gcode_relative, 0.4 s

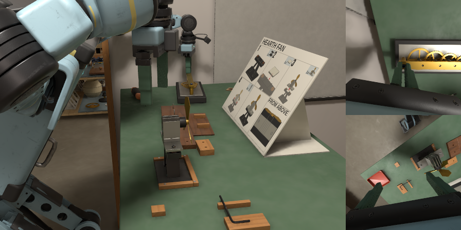R 345 -342 255, 0 0 -100, 34 94 0, 110. L 565 534 89, 0 0 -100, -33 -94 0, 8. Base. Camera 295 -996 440, 12 93 -34, 99 -13 -2

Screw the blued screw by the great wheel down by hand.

T2 G91 G1 X0.1 Y-0.3 Z0.3 A0.0 B0.0 C-21.8 S0.0
